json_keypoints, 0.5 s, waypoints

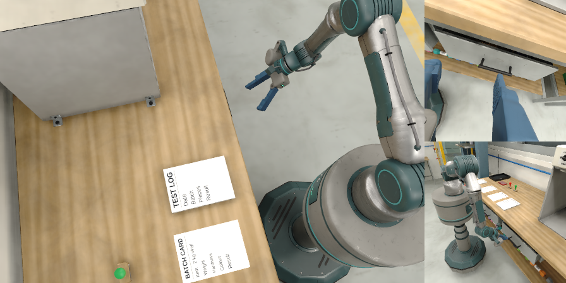R 534 -233 161, 51 51 -69, 70 -71 0, 90. Camera 344 411 1332, 16 -31 -94, -86 -52 2
{"arm": {"points": [472.7, -293.8, 244.0, 495.7, -194.0, 160.8, 573.1, -272.1, 161.2]}}

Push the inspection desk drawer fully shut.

{"arm": {"points": [468.0, -299.1, 265.9, 490.3, -199.3, 182.4, 567.8, -277.4, 182.2]}}
